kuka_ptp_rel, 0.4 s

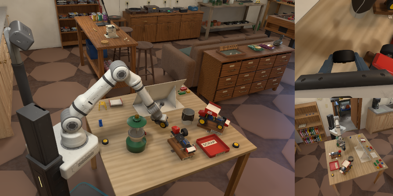R joints 38 41 109 -94 -11 53, 579 -344 94, 51 -14 -85, 6 -98 20, 55. Torso joints 533. Base. Camera -616 -899 1148, 73 43 -54, 53 -85 5

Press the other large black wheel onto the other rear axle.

PTP_REL {A1 10.32, A2 -1.47, A3 1.52, A4 -4.68, A5 -14.63, A6 9.03}
GRIP(45.2)
